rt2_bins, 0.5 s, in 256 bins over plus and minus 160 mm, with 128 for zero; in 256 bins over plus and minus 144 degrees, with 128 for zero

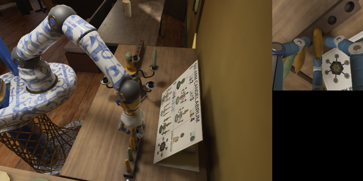R 388 -438 876, 0 1 -100, 97 -24 0, 31, tips 0 -23 147, 20 12 147, -20 12 146. Base. Camera 265 -824 1551, 25 64 -72, 91 -41 -5

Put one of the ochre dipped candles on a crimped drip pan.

0 128 128 116 128 128 128 199 128 129 128 128 128 128 129 128 128 128 128 128
